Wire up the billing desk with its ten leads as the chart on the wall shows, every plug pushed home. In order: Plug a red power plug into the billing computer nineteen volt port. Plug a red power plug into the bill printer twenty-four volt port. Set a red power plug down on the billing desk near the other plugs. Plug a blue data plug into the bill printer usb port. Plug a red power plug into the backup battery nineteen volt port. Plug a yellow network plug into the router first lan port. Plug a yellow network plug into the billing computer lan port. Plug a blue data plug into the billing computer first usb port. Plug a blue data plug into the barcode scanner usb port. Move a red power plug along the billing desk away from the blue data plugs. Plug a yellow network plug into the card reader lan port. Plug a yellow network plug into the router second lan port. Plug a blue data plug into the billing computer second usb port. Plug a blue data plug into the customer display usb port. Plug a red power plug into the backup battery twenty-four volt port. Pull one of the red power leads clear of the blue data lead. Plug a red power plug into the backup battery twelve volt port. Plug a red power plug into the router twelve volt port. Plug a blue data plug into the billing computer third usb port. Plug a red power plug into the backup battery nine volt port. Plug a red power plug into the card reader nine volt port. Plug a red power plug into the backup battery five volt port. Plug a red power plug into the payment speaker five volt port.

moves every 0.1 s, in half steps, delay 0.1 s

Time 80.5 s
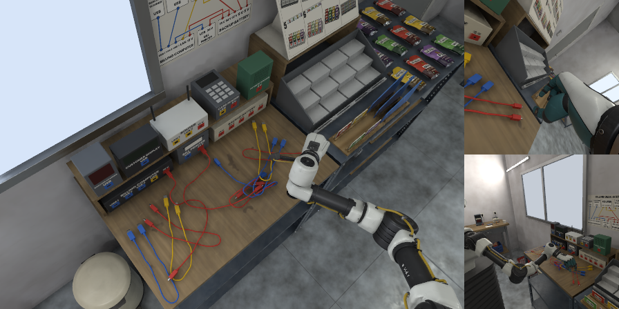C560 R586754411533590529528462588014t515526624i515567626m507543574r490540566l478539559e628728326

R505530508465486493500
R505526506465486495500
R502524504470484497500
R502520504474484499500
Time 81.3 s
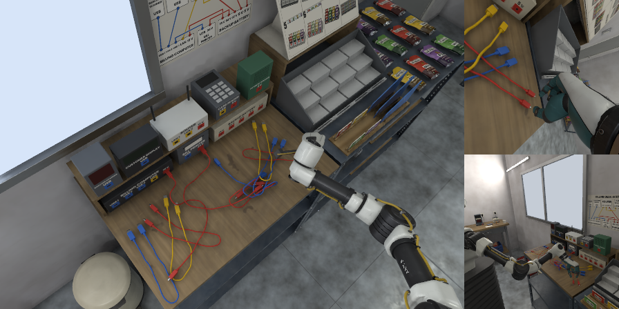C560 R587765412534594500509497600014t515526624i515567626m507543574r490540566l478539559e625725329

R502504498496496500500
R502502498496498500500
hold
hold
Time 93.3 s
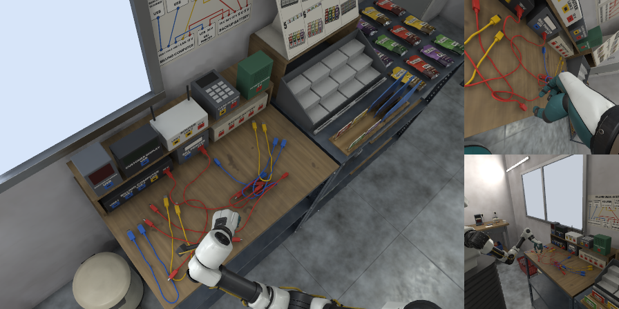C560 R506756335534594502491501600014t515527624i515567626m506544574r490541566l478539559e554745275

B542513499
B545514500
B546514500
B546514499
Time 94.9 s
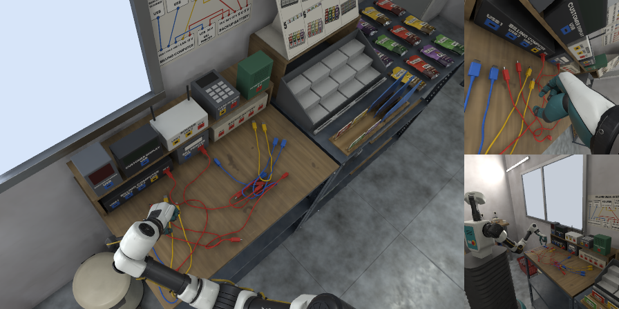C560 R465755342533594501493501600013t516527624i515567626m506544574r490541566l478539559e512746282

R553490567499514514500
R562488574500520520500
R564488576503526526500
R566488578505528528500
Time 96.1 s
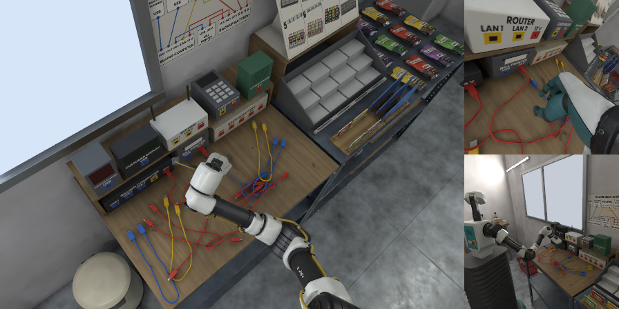C560 R496753385486599506542501591013t516528624i515567626m506544574r490541566l478539559e555740321

R536502543514528525500
R532504535516528523500
R527506531516528521500
R520512524518528520500
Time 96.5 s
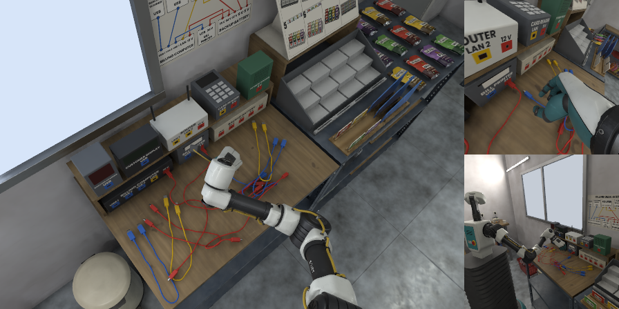C560 R503755395472594520559500581013t516528624i515567626m506544574r490541566l478539559e569733327

R516514519518528520500
R513520513518526518500
R511520509517522514500
R507528505515518511500
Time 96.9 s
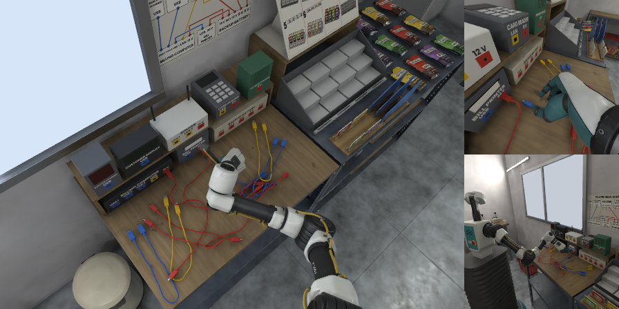C560 R506759400465585539574500567013t516528624i515567626m506544574r490541566l478539559e572736324

R502534504511514507500
R502532502506508503500
R500524500
R502516498
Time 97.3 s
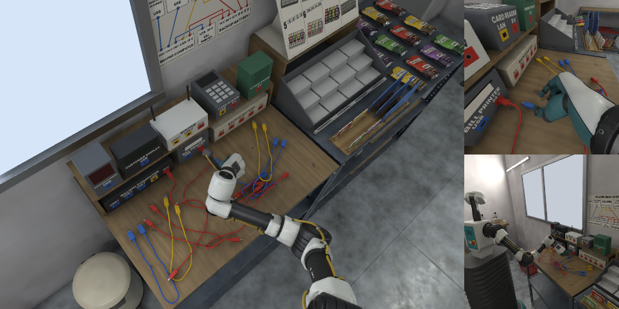C560 R506766401465582545578499562013t516528624i515567626m506544574r490541566l478539559e570741320

R500508498
hold
R500498498
hold
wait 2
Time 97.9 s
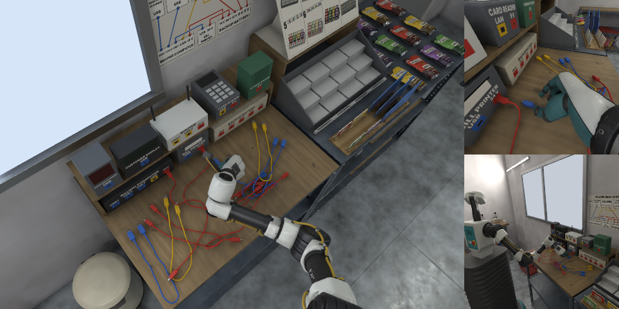C560 R506767401465582545578499562013t516528624i515567626m506544574r490541566l478539559e570741319

hold
hold
R498496498
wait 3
R499498508497500506500t500502500i500496499
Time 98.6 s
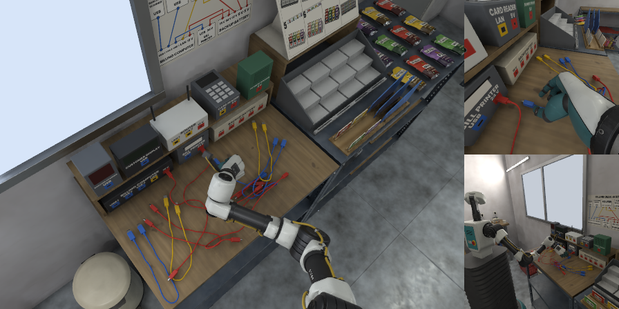C560 R506767401465582545578499562013t516528624i515567626m506544574r490541566l478539559e569742319

R498498518493500511500t500510498i501488497m500500498r500500498l501501499
R496500524488500517500t500503499i500496499m500499500r500500499l501500500
R498502524482500522500t501512497i502489497m500500498r500500498l500501499
R500504520478500526500t500500501i500501500m500500501r500500501l500500501
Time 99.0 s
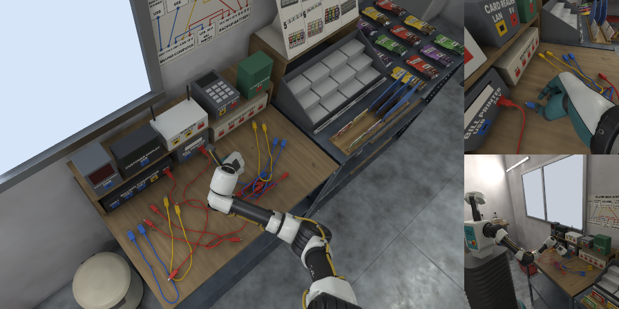C560 R505768406456581538578513562002t516534623i516558624m507543573r490541565l479539559e571737324

R502504516478500526500t500508498i501493498m500500499r500500498l500500499
R501504510480500526500t499497501i499503501m500500501r500500501l500500501
R501504508482500522500t499494501i498506502m500500501
R500506504486498517500
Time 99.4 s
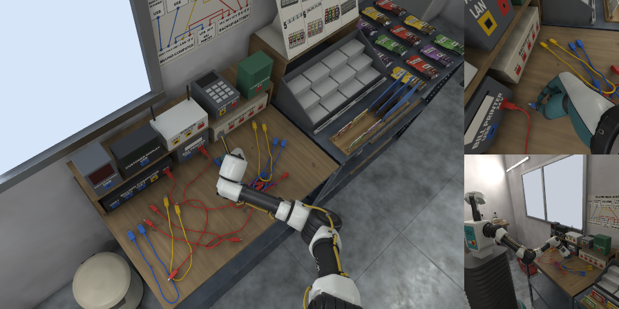C560 R504770408442577527574535558000t515536623i516558624m507544573r490540565l478539559e577728329

R502510502491498511500i499505502
R502510500497500506500
R500510500
R500510498500500500500
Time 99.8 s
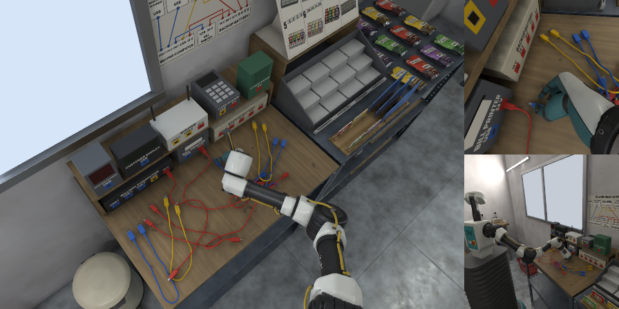C560 R504772409437574524571542557007t515531624i515563626m507544574r490541566l478539560e579727330

R500508496
R497504494
R493500493
R491496491502500498500
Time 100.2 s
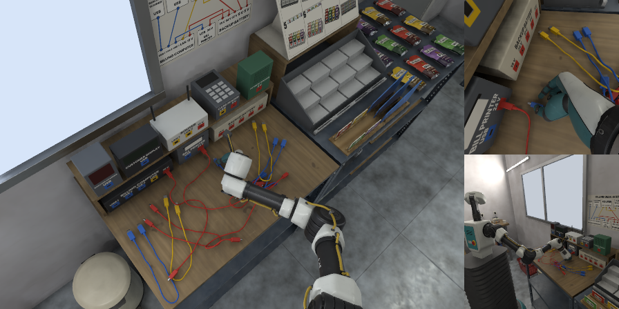C560 R504774408437574524571542557008t515531624i515563626m507544574r490541566l478539560e578728329

R489496489504500496500
R489498489505500491500
R489498489509500489500t500501501
R489498489513500485500
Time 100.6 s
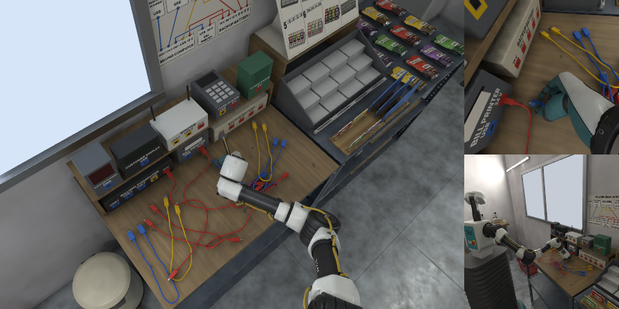C560 R502774407441577526573536558008t515530624i515563626m507544574r490541566l478539560e574733326

R489500489514500483500
R489500489518500478500
R489500491520500476500
R491500491520500476500
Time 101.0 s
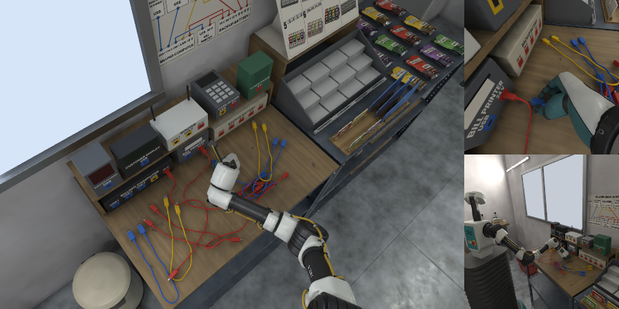C560 R500775405453581535577518562007t515531625i515563626m507544574r490541566l478539560e565741321

R491500491518502478500t500500499
R493500493514502483500
R495498494511500489500
hold
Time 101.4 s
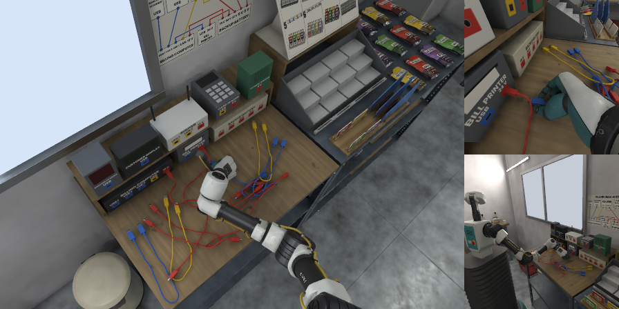C560 R499775404463582544578502562007t515531624i515563626m507544574r490541566l478539560e558745316

hold
hold
hold
hold
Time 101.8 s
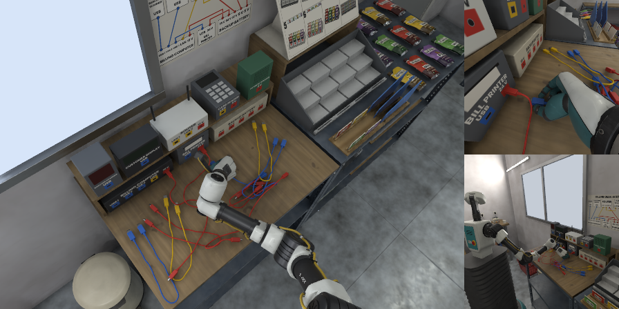C560 R499775404463582544578501562007t515531624i515563626m507544574r490541566l478539560e558746315

Rt500504500i501493499
hold
Rt500499500i500498499
Rt501510497i502491497m500500499r500500499l501500499
Rt502521493i503482493m500500497r500500497l501500497
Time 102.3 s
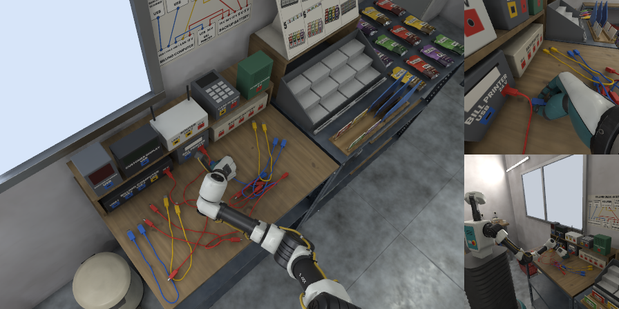C560 R499775404463582544578501562007t515530625i516560625m507544574r490541566l478539560e558746315

Rt503528489i504475489
Ri504476489m500500497r500500497
Ri504475489m500500497r500500497l501500498
Rt504525490m500500497l501500498
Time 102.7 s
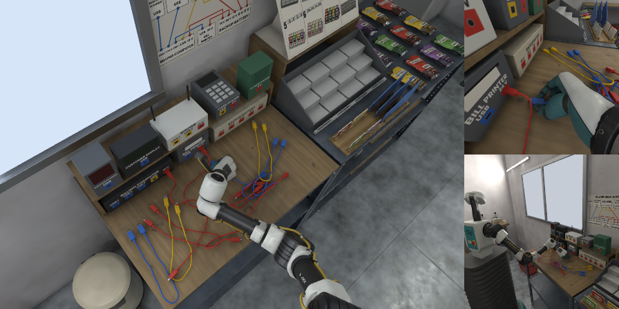C560 R499775404463582544578501562003t514534624i519559625m507544571r490540563l479539557e558746315

Rt505525490m500500497r500500497l500500498
Rm500500497r500500497l500500498
hold
R502494496m500500497r500501497l500501498
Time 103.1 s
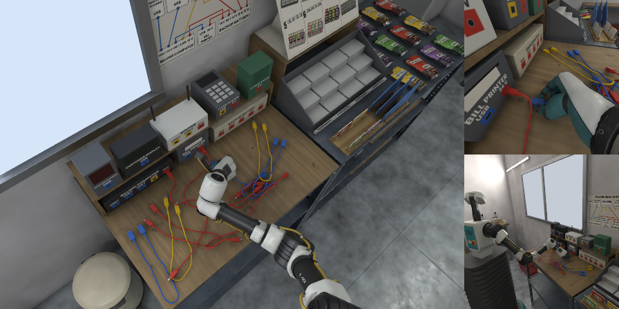C560 R499775404463582544578501562003t514533624i516559625m507544567r490540559l479540554e558746315

R507486491
R513476487
R516470482t505526489m500501498r500501499l500501499
R518468482
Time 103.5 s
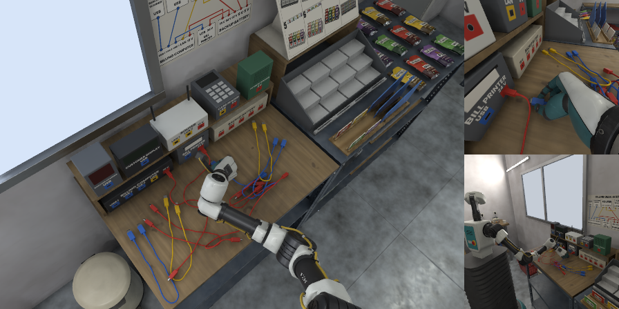C560 R500773403463582545578501562003t515533624i516559625m507544564r490541557l478541552e562745316

R517470484
R515474486500500498500r499501499l500501499
R509482489
R505486491
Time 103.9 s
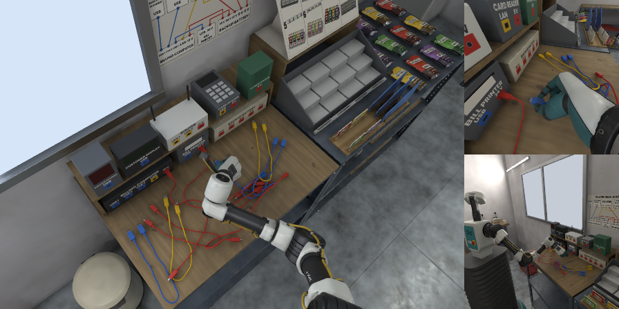C560 R504768400464582545578501562004t516534624i516559625m507545563r490542556l478542551e567743318

hold
hold
hold
hold
hold
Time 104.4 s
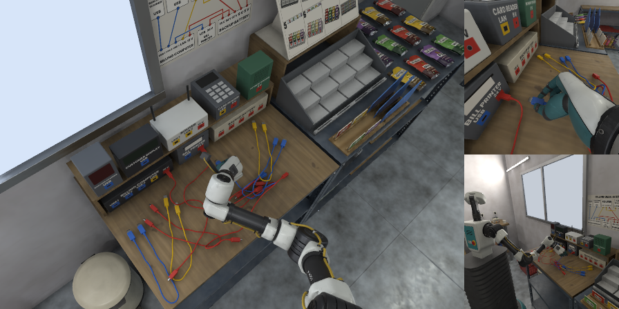C560 R504767400464582544578500562004t516534624i516559625m507545563r490542556l478542551e568743318

R500482498
R496468496
R481464490
R462474482500498500500
R442498480500496500500
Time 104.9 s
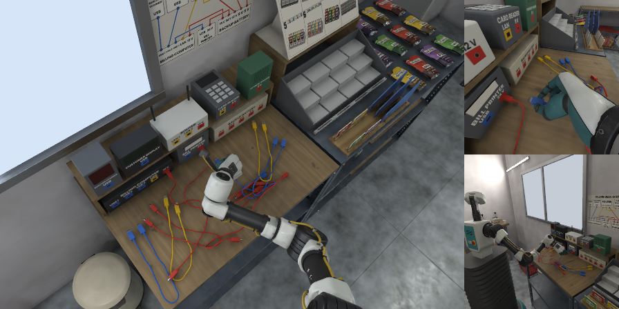C560 R502762399464582544578501563004t516534624i516559625m507545563r490542556l478542551e564743318

R430518485
R431530497502498500500
R438528508502498500500
R454522519
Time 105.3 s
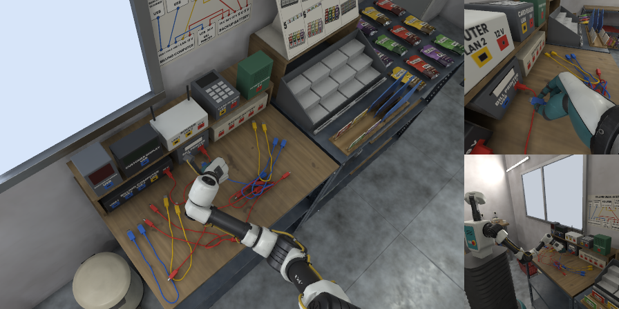C560 R488766397463582544577500564004t516534624i516559625m507545563r490542556l478542551e547747312

R464512524
R478506520
R485502514
R493500507
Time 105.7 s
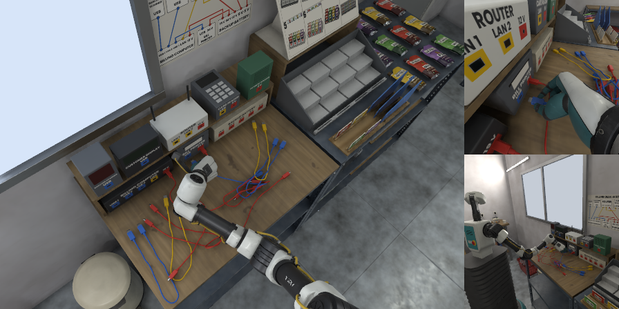C560 R481770401463582544577500564004t516534624i516559625m507545563r490542556l478542551e539745311

R496496504
hold
R500496498
hold
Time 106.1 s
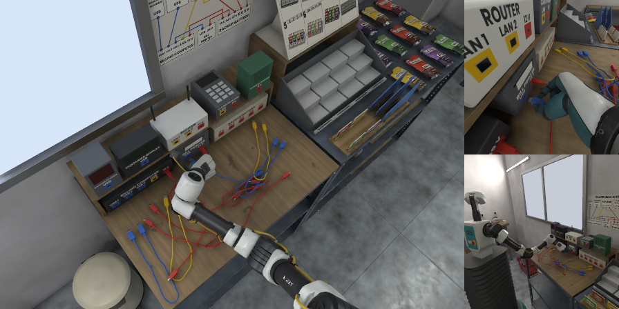C560 R480770403463582544577500564004t516534624i516559625m507545563r490542556l478542551e538745312

hold
hold
hold
hold
R496496500505506493500
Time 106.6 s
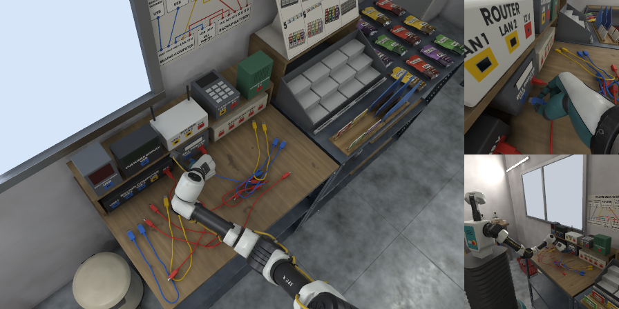C560 R480770402463582544577500564004t516534624i516559625m507545563r490542556l478542551e538745312

R492496503509512489500
R488496503509512487500
R490494503507510489500
R492494505
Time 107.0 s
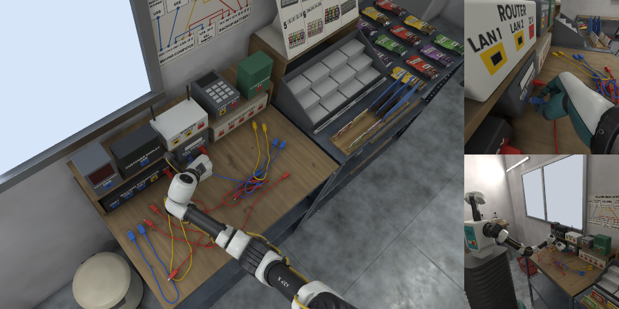C560 R479770404473582551581490558004t516534624i516559625m507545563r490542556l478542551e530743310

R494496505
R496496504
R494496505
hold
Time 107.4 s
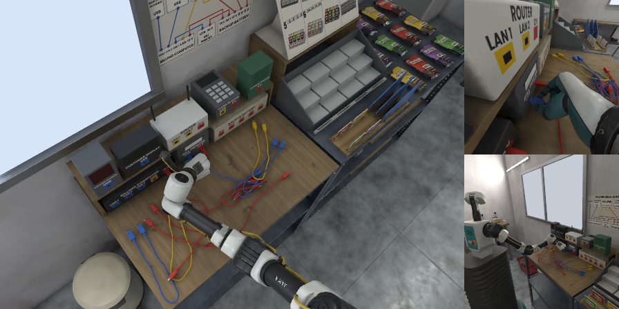C560 R478770405474582551581490558004t516534624i516560625m507545563r490542556l478542551e527741310

hold
R500496500
Rt503525490r500501500
hold
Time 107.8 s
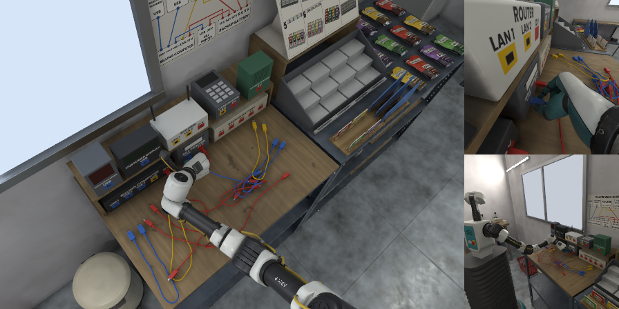C560 R477770405474582551581490557003t516534624i516560625m507545563r490542556l478542551e527741310

hold
R496496502502500500500t504531485i506468483
R492498505502502498500t505533484i507467482
R486498505t505533484i507466482
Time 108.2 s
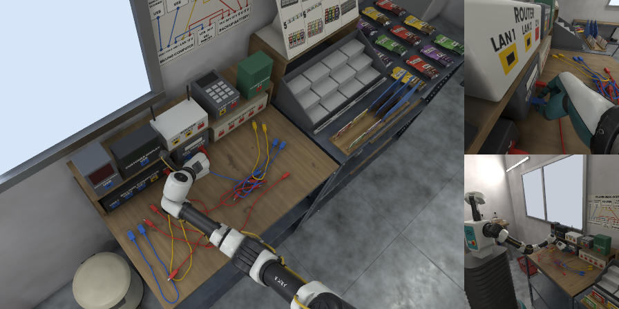C560 R477770406475582552581489557003t514535623i516560625m507545563r490543556l478542551e526740310

R482498506
R482498506
R480498506
R480500504
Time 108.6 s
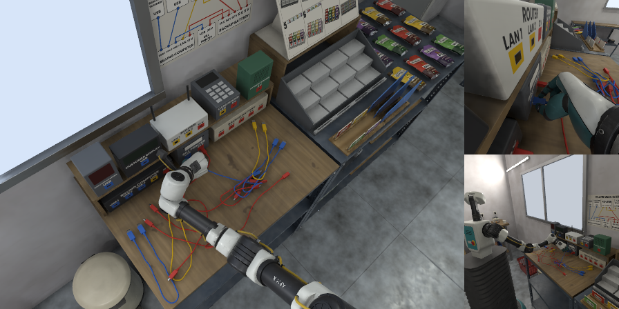C560 R476770406476582552582488556002t512536623i515561626m507545563r490543556l478542551e524738310

R480500504t509530485
R484500504
R488498505t507529486i507463481
R498498502
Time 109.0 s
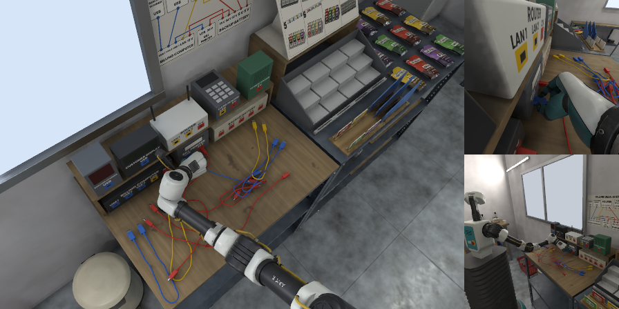C560 R475770407476582552582488556002t513537622i515562626m507545563r490543556l478542551e522737311

R506496499
R508496497
R510496495
hold
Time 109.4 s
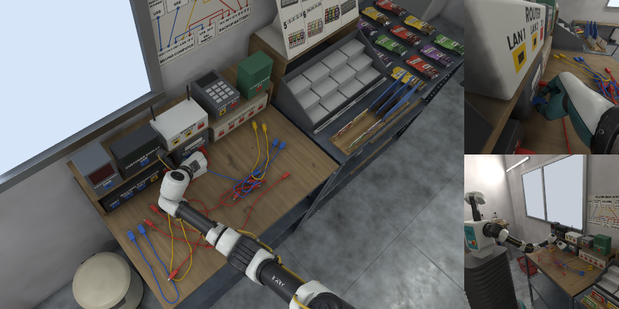C560 R476770407475582552582488557002t514536623i516561626m507545563r490543556l478542551e524739311

hold
Rt505532484i506465481
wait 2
R502494498500500500500t504531485
hold
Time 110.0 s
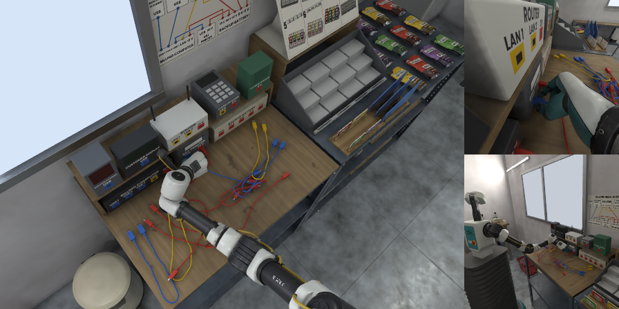C560 R476770407475582552581489557002t514536623i516561626m507545563r490543556l478542551e525739311

R504496496
R504496496
Rt502520492i503478491
Rt500503499i500496499
Rt500498500i501502500
